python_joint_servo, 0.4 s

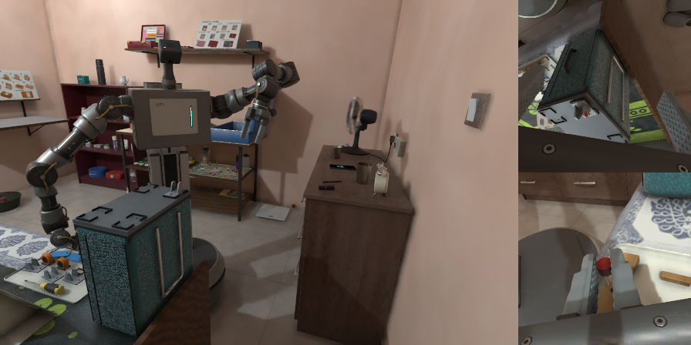R joints 12 52 -107 62 42 51 -137, 207 -333 541, 25 90 -35, 96 -27 0, 14. L joints 128 45 -109 114 -65 33 80, 476 223 1073, 2 -34 -94, 100 5 0, 110. Torso joints 673. Base. Camera 1456 -284 1293, -83 47 -32, 48 88 3
right.servo_j([0.206, 0.914, -1.862, 1.085, 0.725, 0.892, -2.396])
right.gripper.move(0.014)
left.servo_j([2.231, 0.777, -1.901, 1.992, -1.141, 0.575, 1.390])
left.gripper.move(0.110)
torso.move(0.673)
base.move(0.000, 0.000, 0.000)

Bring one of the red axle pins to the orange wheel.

right.servo_j([0.184, 0.877, -1.835, 1.016, 0.722, 0.911, -2.383])
right.gripper.move(0.000)
